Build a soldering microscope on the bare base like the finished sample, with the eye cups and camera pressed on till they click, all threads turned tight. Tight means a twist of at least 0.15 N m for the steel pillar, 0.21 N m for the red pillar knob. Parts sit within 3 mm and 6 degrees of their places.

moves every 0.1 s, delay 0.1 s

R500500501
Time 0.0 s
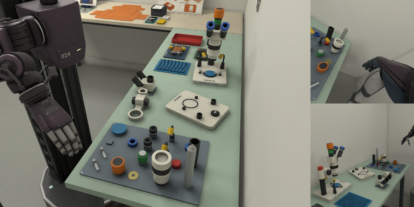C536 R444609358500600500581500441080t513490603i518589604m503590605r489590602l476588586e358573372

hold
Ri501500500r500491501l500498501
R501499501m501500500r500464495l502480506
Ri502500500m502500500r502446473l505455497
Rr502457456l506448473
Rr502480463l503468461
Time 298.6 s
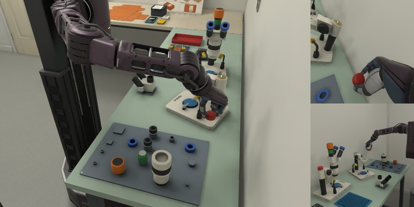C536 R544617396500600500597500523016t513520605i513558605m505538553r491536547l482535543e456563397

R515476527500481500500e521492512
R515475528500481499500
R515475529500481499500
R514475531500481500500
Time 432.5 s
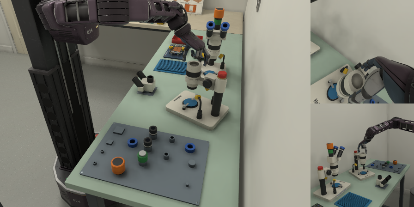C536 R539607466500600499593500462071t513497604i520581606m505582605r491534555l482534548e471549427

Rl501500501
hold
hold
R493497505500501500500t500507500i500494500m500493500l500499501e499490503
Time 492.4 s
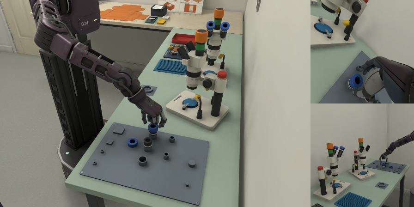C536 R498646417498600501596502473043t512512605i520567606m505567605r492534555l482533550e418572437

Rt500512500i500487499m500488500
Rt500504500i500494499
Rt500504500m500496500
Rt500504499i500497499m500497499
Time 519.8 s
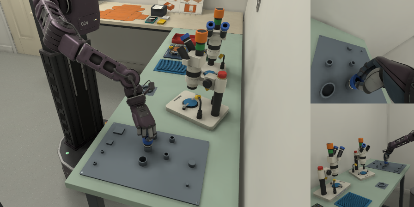C536 R494647402500600501548501412012t513526604i520551605m505551605r492534556l482533550e424574440

R499514501
R499515501m500502501
hold
Ri500503501
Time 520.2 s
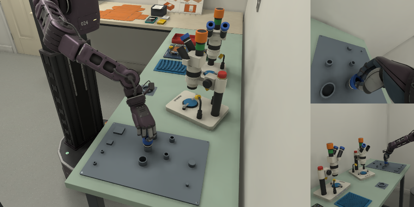C536 R494647402501600500548500412012t513527604i520551605m505552605r492534556l482533550e424575440

Rt499500501
Rm500502502
R499512501t500486501i500517500m500516501
R499509501t500478500i501523499m500523500
R500504500t500474499i500525498m500525499
R500498500i500513499m500521500
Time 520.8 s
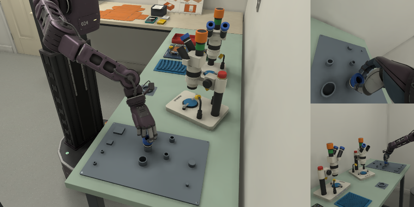C536 R494648402500600501548501412037t512515605i520568605m505562603r492534556l482533550e424575440

R500495500t500497500i500498501m500511501
R500494502t500505501i500493502m500495501e502493500
Ri500494501m500490501e502496500
R500498501t500504500i500497500
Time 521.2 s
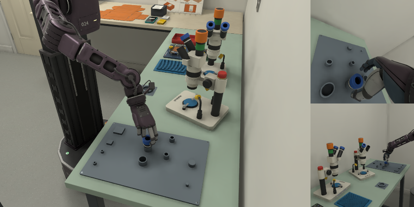C536 R494646402499600501548501412053t512507605i520571606m505575605r492534556l482533550e424573439

R499499500
hold
R499501501
R500505501
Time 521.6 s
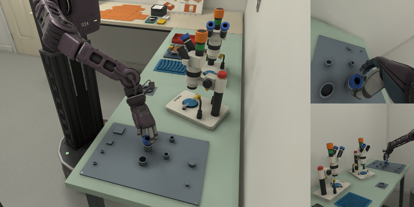C536 R494646402499600501548501412046t512510605i520569605m505569605r492534556l482533550e424573439

R500508501
R500509501
R500507502
hold
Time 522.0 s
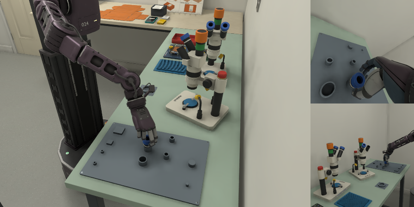C536 R494650401499600501548502412046t512510605i520569605m505569605r492534556l482533550e424575440

R499500501
hold
hold
Rt500504500i500495500m500495500
hold
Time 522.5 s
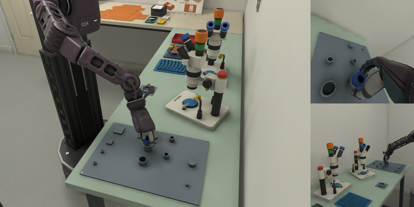C536 R494650402499600501548501412046t512510605i520569605m505569605r492534556l482533550e424575440

Rt500504500i500495500m500495500
Rt500504500i500495500m500495500
Rt500504500i500495500m500495500
Rt500504500i500494500m500495500
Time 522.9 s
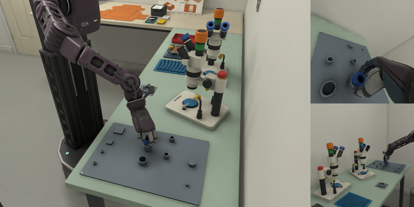C536 R494650401499600501548501412034t512515605i520562605m505562605r492534556l482533550e424575440

Rt500501500i500499500m500499500
Rt501507499i499497499m500497499r500500499l500500499
Rt501513497i499494498m500494497r500500497l501500498
Rt501517496i499492498m500492497
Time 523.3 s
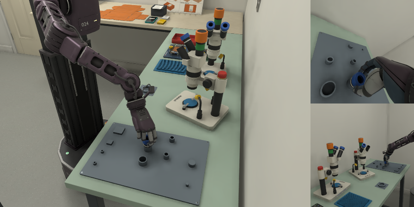C536 R494650401499600501548501412032t513516605i520560605m505561606r492534555l482533550e424575440

Rl501500498
Rt501517496i499491498m500491498r500500498l501500498
Rr500500498
Rr500500498l500500498
hold
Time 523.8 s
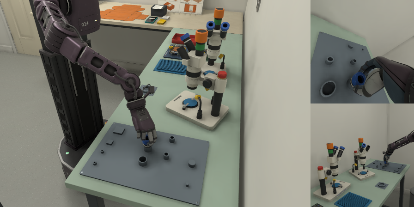C536 R494650401499600501548501412030t513517604i520560605m505560605r492534552l483533547e424575440

R500497501r500500498l500500498
R500495501
R500491502
R500486502r500501498l500501498
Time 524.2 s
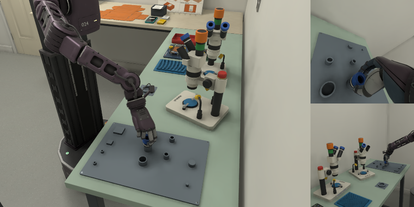C536 R494649401499600501548501412030t513517604i520560605m505560605r492534550l482533545e424575440

R500481503500499500500e496485498
R501476506499498500500
R503472515497496500500
R504470525494493500500r499501499l500501500
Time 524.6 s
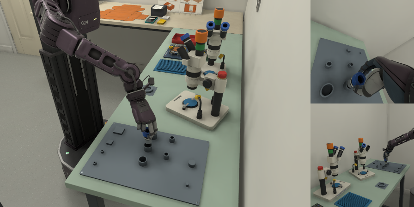C536 R494641403499600500550500413030t513517604i520560605m505560605r492535548l482534543e423569439

R504468534491490499500
R504467541490488498500
R504467544490487498500
R503466544489486498500e494478500
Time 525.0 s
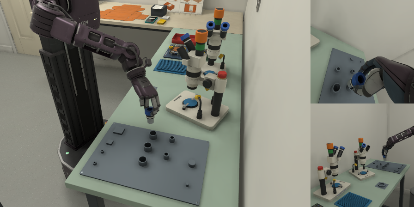C536 R496627417503599487562488423030t513517604i520560605m505560605r491535547l482535543e418560437

R502466544489486498500e495478501
R501467544490486497500e496480502
R502467544491486497500e498482503
R503468543491486497500e501484504
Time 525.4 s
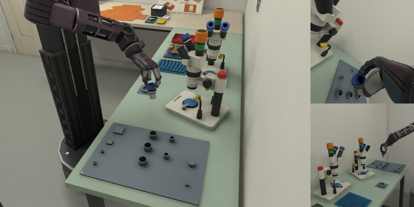C536 R497613435511596473576474440030t513517604i520560605m505560605r491535547l482535543e416552437

R505468543490485496500e503483505
R506469541491485495500e504483506
R509469540491486495500e508484508
R512470539491486494500e510485509
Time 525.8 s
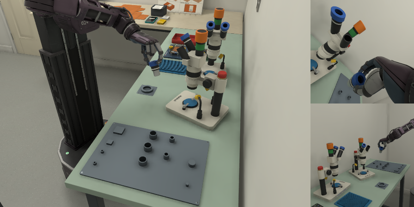C536 R499599452524590464584462462030t513517604i520560605m505560605r491535547l482535543e417544439

R516471539492485494500e512487510
R520474537492486494500e515489511
R523478532493487494500e516492511
R525483527494488494500e515496509
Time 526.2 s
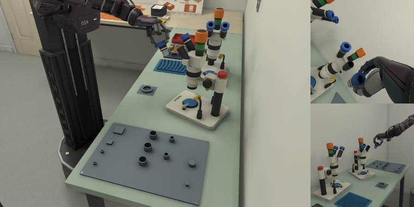C536 R507588467540582459586451485030t513517604i520560605m505560606r491535547l482535543e422539444

R521489520495490495500e512499507
R514494512497494497500e508501504
R507497506499497498500e504501502
R503499503
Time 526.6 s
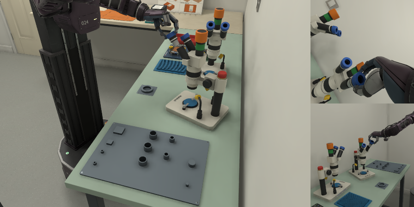C536 R515583474549577460584446498030t513517604i520560605m505560606r491535547l482535543e428538447

hold
hold
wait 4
R500500501498500500500
R501501500497501500500
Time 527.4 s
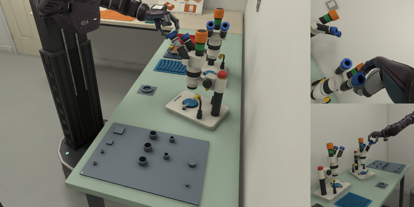C536 R516583474550577460583445499030t513517604i520560605m505560606r491535547l482535543e428538448

R502502499497502499500
R503503499
R504504500499500500500
R503504499
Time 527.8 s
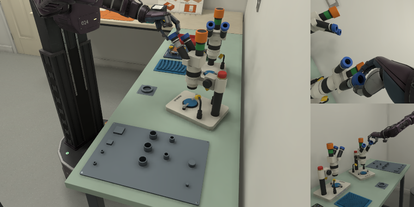C536 R517585473550575457583444499030t513517604i520560605m505560606r491535547l482535543e430539448

R503504499
R503504499
R503504500
R502503500
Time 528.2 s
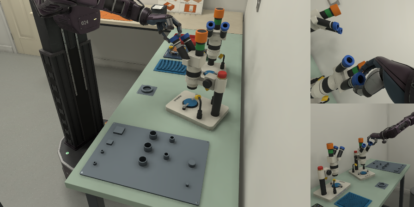C536 R518587472550575457583445499030t513517604i520560605m505560606r491535547l482535543e431540448

R502504499
R503504499
R503504499
R502503500t500516496m500491496r500501499
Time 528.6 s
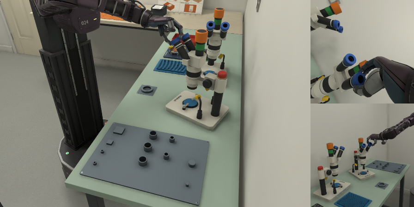C536 R519589471550575457583445499030t513517604i520560605m505560606r491535547l482535543e431542448

R501502500
hold
hold
R500500501
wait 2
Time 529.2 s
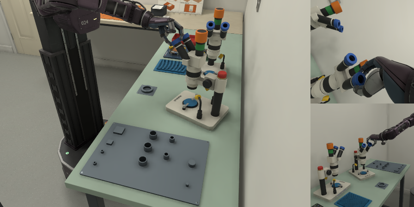C536 R520589471550575457583445499030t512517604i520559605m506560605r491536547l482535543e432543448

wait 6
Rt500508499i500496500m500496499
Rt501500500i500499500m500499500
Rt500498500i500502500m500502500
Rt500496500i500504500m500504500
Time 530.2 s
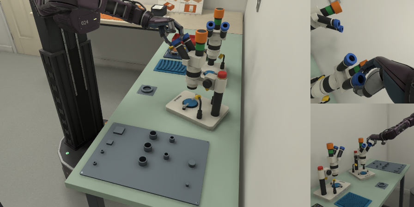C536 R519589471550575457583445499032t512516604i521560605m506561605r491536547l482535543e432543448

Rt500491500i500510500m500510500r500500501l500500501
Rt500492500i499510500r500497503l500499503
R500499502t500495500i499506500r500499504
Rt500499500r500498504l501498504
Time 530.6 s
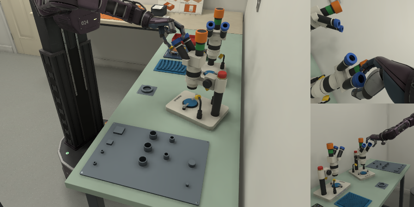C536 R520589471550575457583445499049t512508604i520570605m506570605r491534549l482534545e432543448

Rr500500505l500500503
hold
Rl500500501
Rr500500502l501499502
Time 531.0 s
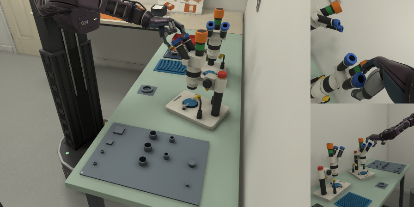C536 R520589471550575457583445499050t512508604i520571605m506571605r491534554l481534548e432543448

R499498502
R497496504
R493490507
R488484510
R483478513
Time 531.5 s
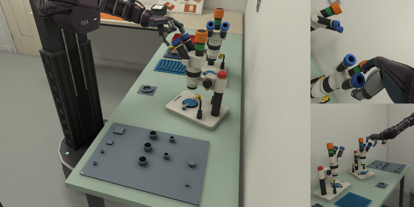C536 R518587472550575457583445499050t512508604i520571605m506571605r492534556l482533550e431541448

R478473517
R476471518e487475504
R475472518e487472508
R479477516e488471511
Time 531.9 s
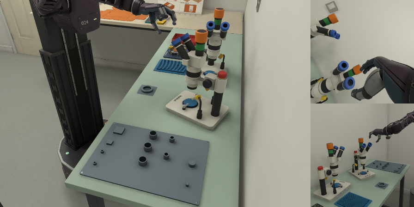C536 R510577478550575457583444499050t512508604i520571605m506571605r492534556l482533550e426533448

R486483512e490473512
R493490507e493480510
R497496503
hold
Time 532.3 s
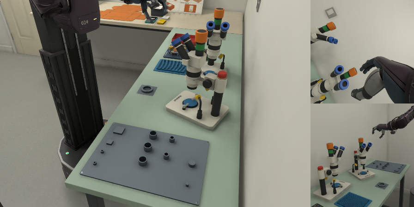C536 R503569482550575457583444499050t512508604i520571605m506571605r492534556l482533550e422523453

hold
hold
hold
R501500502
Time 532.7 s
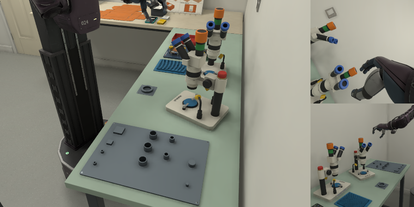C536 R502569482550575457583445499050t512508604i520571605m506571605r492534556l482533550e421522453

hold
R501500502
hold
hold
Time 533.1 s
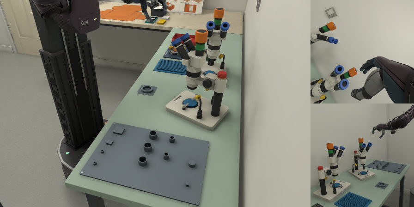C536 R503569483550575457583445499050t512508604i520571605m506571605r492534556l482533550e422522453

hold
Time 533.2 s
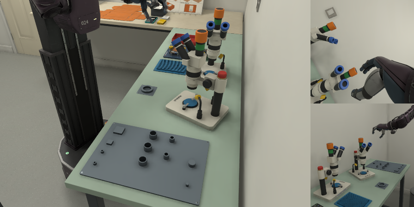C536 R503569483550575457583445499050t512508604i520571605m506571605r492534556l482533550e422522453

hold
hold
hold
hold
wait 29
done
